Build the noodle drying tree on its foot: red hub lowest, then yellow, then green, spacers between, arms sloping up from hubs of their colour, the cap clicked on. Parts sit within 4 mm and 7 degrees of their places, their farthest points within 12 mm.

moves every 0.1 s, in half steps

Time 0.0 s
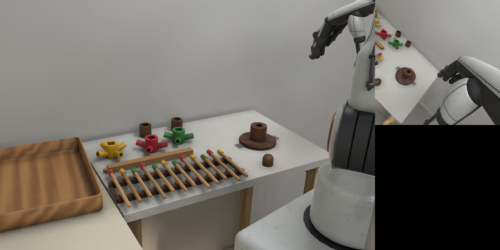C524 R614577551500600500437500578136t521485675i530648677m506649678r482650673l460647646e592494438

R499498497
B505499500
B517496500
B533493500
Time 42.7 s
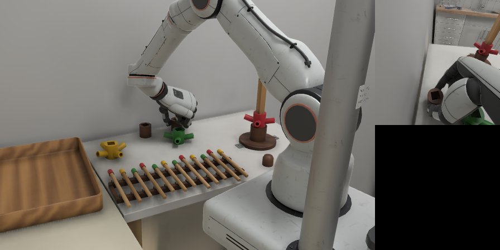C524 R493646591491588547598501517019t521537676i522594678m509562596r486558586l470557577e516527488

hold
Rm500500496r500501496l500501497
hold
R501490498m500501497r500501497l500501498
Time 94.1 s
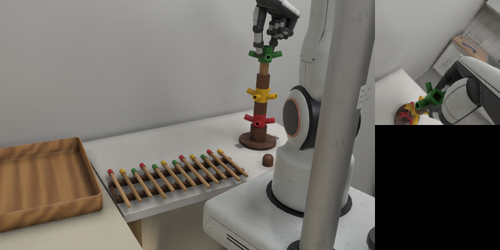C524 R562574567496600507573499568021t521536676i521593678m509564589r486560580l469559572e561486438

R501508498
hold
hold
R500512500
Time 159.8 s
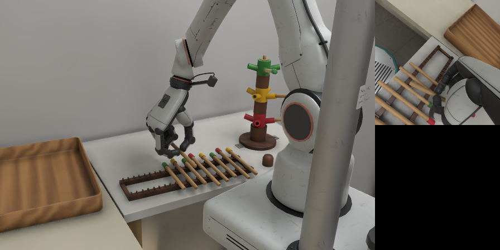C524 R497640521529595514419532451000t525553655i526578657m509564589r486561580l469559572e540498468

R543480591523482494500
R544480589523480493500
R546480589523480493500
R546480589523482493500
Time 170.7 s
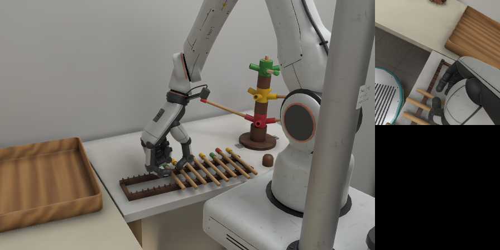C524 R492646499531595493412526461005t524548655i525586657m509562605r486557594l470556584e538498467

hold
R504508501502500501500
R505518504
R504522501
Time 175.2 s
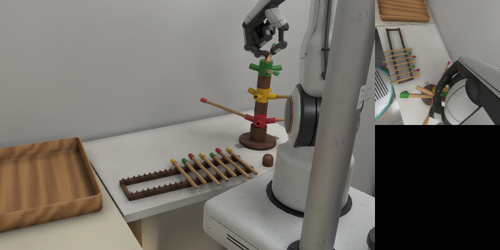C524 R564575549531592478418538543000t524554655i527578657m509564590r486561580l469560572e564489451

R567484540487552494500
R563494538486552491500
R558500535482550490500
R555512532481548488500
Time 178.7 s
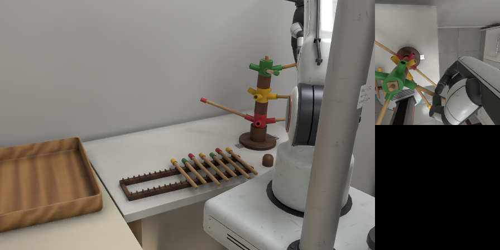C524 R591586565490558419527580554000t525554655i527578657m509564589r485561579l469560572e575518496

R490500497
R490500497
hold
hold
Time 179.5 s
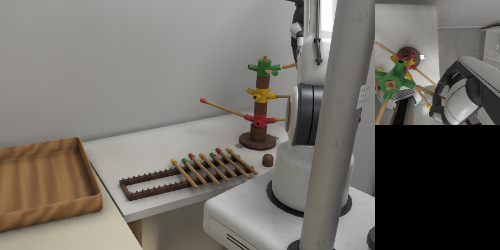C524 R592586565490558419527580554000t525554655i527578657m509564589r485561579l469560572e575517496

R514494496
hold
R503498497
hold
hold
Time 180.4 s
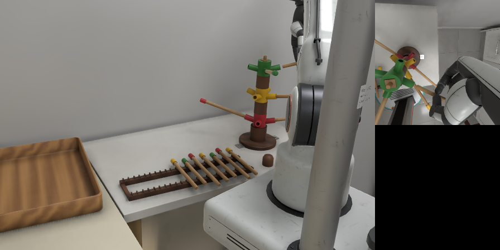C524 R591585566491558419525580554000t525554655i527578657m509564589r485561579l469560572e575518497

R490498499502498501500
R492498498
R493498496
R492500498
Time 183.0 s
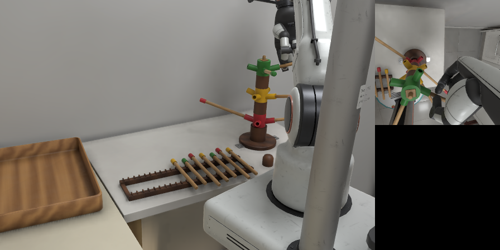C524 R579587567495557418529580553000t524551655i526580657m509564589r485561579l469560572e569518498

Rt500495499i499506499m500498506r500498505l501498504
Rt501497500m500497510l500498504
Rm500497511r501496506l501497508
Rm499500509r500498507l500499505
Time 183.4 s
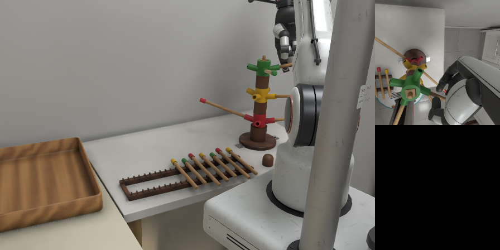C524 R580587567495557418529580553004t524547655i526586657m509561600r486557586l469556579e569518498

Rm499501506r500499506l501500505
Rm500500503r500500506l501500502
Rm500500502r500500503l501500502
Rm500500502r500500503l500500502
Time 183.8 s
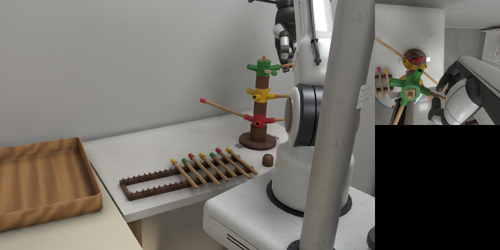C524 R580587567495556418529580553005t524547655i526586657m509561604r486557592l469556582e569518498

R501494503l500500502
R503488511
R507482519l501499501
R508478521l501499501
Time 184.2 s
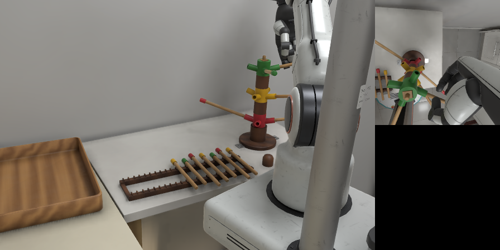C524 R581585570495557418529580553005t524548655i526586657m509561605r486557594l470556584e569522500

R505482516501494503500
R500486508502484507500
R489488501505472512500
R482486499510464516500
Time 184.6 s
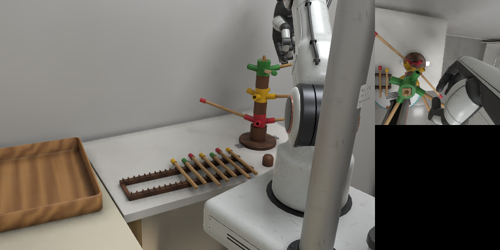C524 R580582572504559419515580559005t524548655i526586657m509561605r486557594l470555585e569524502

R473480498513462519500
R463476497512460521500
R454476494514462523500
R448474492516462524500
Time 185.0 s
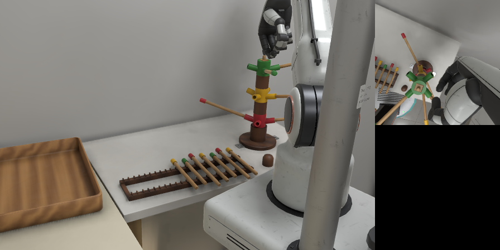C524 R572578573517568428483574566005t524548655i526586657m509561605r486557594l470555585e567516496

R445476487514464523500
R441482482514462523500
R437490474511462524500
R436500463509462524500
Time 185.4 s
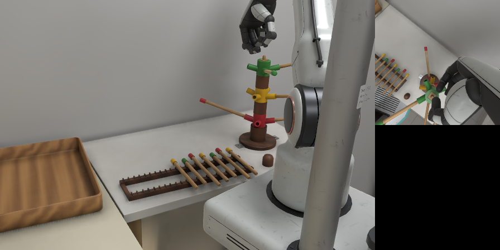C524 R559576569525577441452563561005t524548655i526586657m509561605r486557594l470555585e563507487

R431516452506462521500
R429530438504460520500
R429544426502460520500
R426558414501460517500
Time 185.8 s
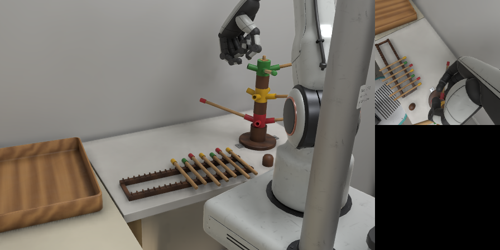C524 R544585556531582452427553544005t524548655i526586657m509561605r486557594l470555585e560500477

R427568410499460516500
R428574409499462516500
R432572410499464516500
R432572410499464516500
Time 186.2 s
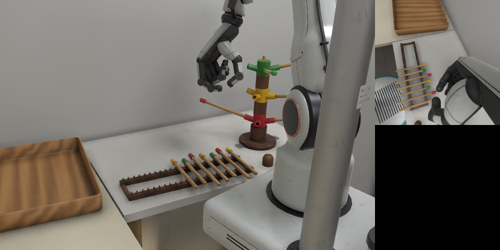C524 R528601538535585461412544519005t524548655i526586657m509561605r486557594l470555585e556495468

R434574410501462517500
R434576410501462517500
R434576408501464517500
R434576408502464520500
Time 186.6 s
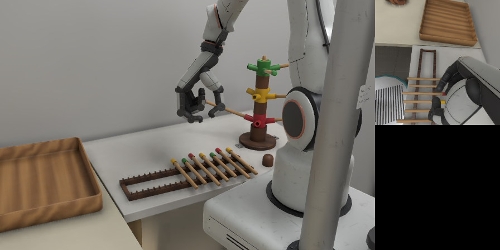C524 R513618519535590472406534492005t524548655i526586657m509561605r486557594l470555585e551494464

R437576413505462518500
R443574420505464516500
R454570431508466515500
R469560453511470512500
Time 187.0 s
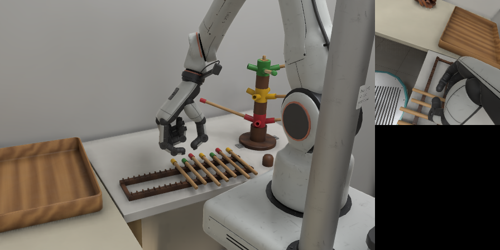C524 R501634504532594487409526468005t524548655i526586657m509561605r486557594l470555585e545495463

R483548474508480507500
R493544487505488504500
R499538497
R503530499501498503500
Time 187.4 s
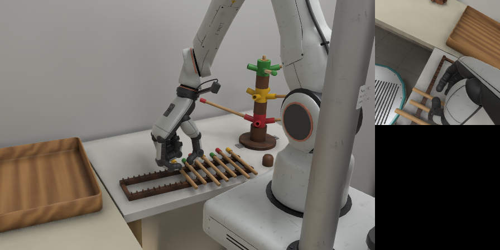C524 R499644502531595492412526461005t524548655i526586657m509561605r486557594l470555585e541497466

R503518499502500501500
R503508499
hold
hold
hold
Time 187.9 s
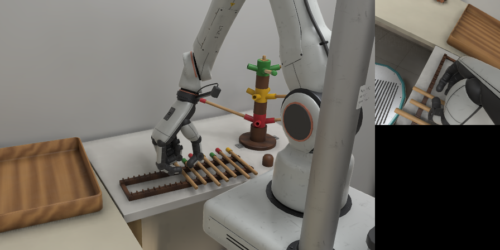C524 R500646502531595493412526461005t524548655i526586657m509561605r486557594l470555585e540498468

hold
R502498501
R501500503
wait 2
R503498499
hold
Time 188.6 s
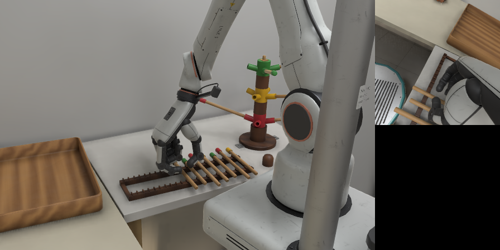C524 R500646502531595493412526461005t524548655i526586657m509561605r486557594l470555585e540498468

R504506499
R504518499501500503500
R504526499
R504526499
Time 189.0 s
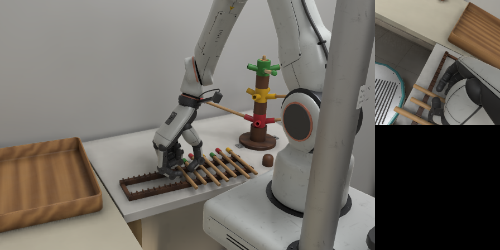C524 R500650502530595493411526461005t524548655i526586657m509561605r486557594l470555585e540499470

R502520501
hold
hold
hold
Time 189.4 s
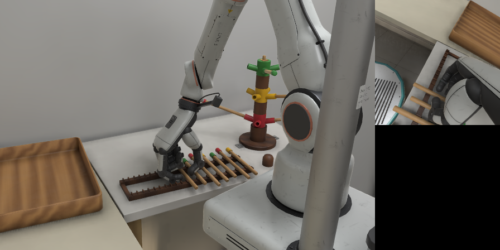C524 R500652503530595494411526461005t524548655i526586657m509561605r486557594l470555585e539500472

Rt500505500i500495500
hold
Rt500505500i500495500
Rt500503500i501494500
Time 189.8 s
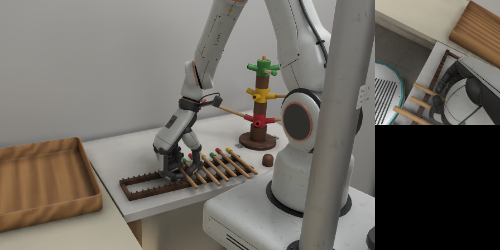C524 R500652503530595494411526461000t525553655i526581657m509561605r486557594l470555585e539500472

Rt500503500
Rt500503499i501494499
Rt500502498i500497498m500500499r500500499l500500499
R503500499t500503497i500497497m500500496r500501497l500501497
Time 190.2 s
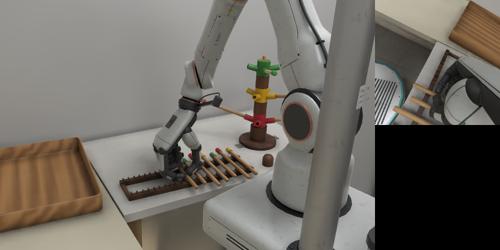C524 R500652503530595494411526461000t524553655i526578657m509561605r486557593l470556584e539500471

Rt500504498i500495498r500500496l501500496
Rt501505498i501495498m500500496r500500496l501501496
Rt501506498m500500496r500500496l501501497
Ri501494497m500500495r500501496l500501497
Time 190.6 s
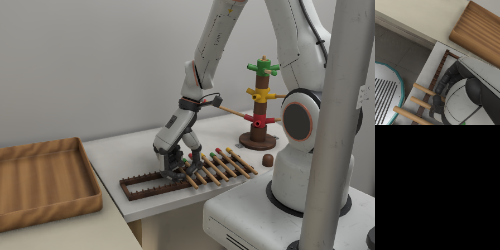C524 R500652502530595494411526461000t525554655i526578657m509562599r486557588l470557579e539500472

R503490499
R503474499t501507496i501493496m500500496r500501497l500501497
R502464501497500501500t501508496m500501496r500501497l500501497
R502464507495498503500
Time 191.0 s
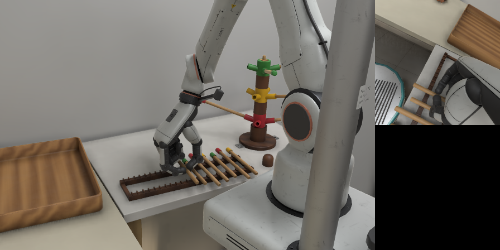C524 R501647503529595493411524461000t524554655i526578657m509562594r486558584l469558576e541498469

R509466519496496501500t501509496i502491496m500501497r499501497l500501498
R515466538500494500500t501510495i502491495m500501497r499501497l500501498
R522464557506492500500
R529460574511490499500m500501498r500502498l500500498
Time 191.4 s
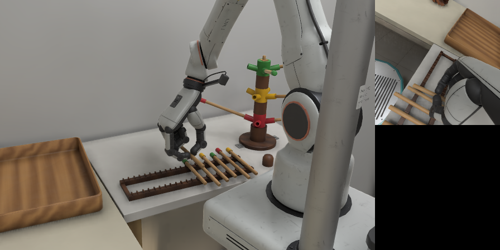C524 R504639513529596497413525457000t524554655i526578657m509563591r486559581l469559573e544497468

R533460583511488497500
R534460588514488496500
R534462588514488494500
R535460590514490494500
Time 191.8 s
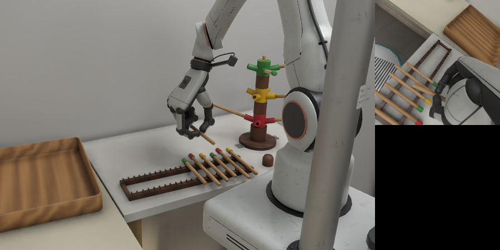C524 R512630533531595509418531452000t524554655i526578657m509564590r486561580l469559572e546498470

R535460590516490495500
R537460591517490493500
R536462587517490493500
R535460590517490493500
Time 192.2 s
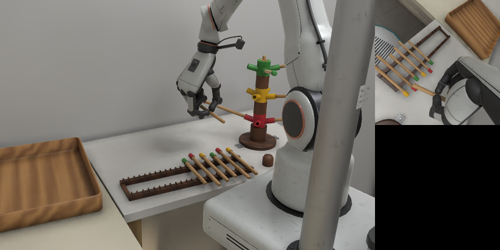C524 R520621554533592522423540450000t524554655i526578657m509564590r486561580l469559572e548499474

R535460588515492492500
R535460588517492493500
R536460587517492493500
R535460584515490492500
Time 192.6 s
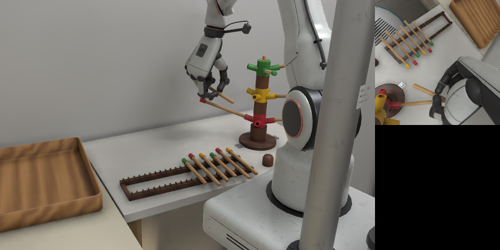C524 R528612574536587534428549451000t524554655i526578657m509564590r486561580l469559572e550502479

R531466575513488493500
R528470565512486495500
R518474550508482496500
R510484528503480499500t501509496i501492495m500500499r500501499l501501500
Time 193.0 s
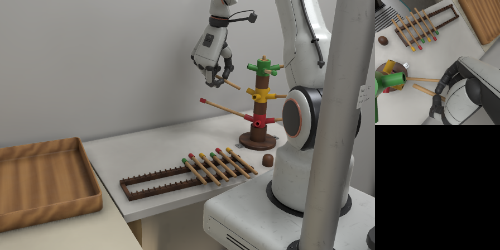C524 R532606587534584543436554445000t524554655i526578657m509564590r486561580l469559572e550506484

R507492513500484500500t502510496i502491495
R508498500500488500500i502491495
R511500491t501508496i501492496
R515502486t501508496
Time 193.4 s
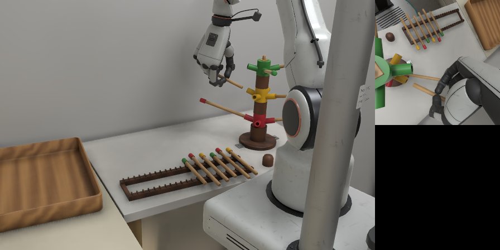C524 R534606587530584545440553441000t525554655i526578657m509564589r486561580l469560572e551506485

R514504488
R509500492498500499500
R501498496
hold
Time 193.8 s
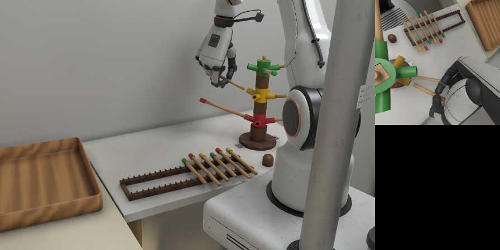C524 R536607586530584544440553440000t524554655i526578657m509564589r486561580l469560572e552506484

hold
R508500496501500498500
R512502495501502496500
R510502495
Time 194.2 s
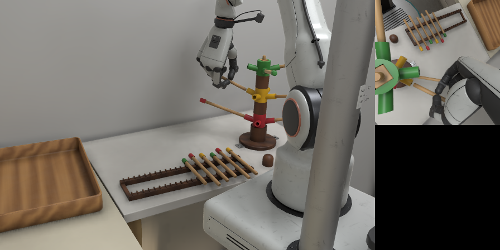C524 R537607586532584544440554441000t524554655i526578657m509564589r486561580l469560572e552506484

R506500494501500498500
R506498494
R506498494
R506500494
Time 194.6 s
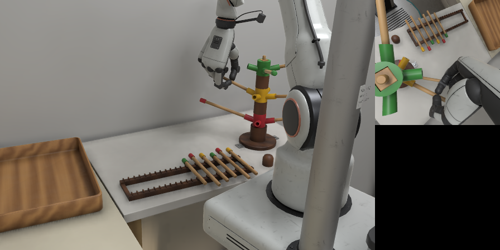C524 R538607585532583545441555441000t525554655i526578657m509564589r486561580l469560572e552505483

R506502494
R506500495
hold
hold
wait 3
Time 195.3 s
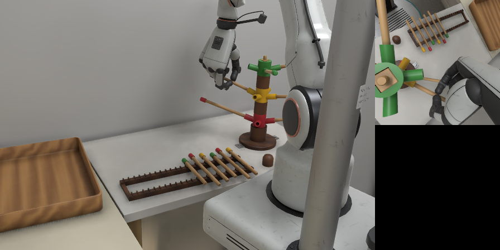C524 R539608585533584544441555441000t524554655i526578657m509564589r486561580l469560572e553505483

R501500496
hold
R501498496
hold
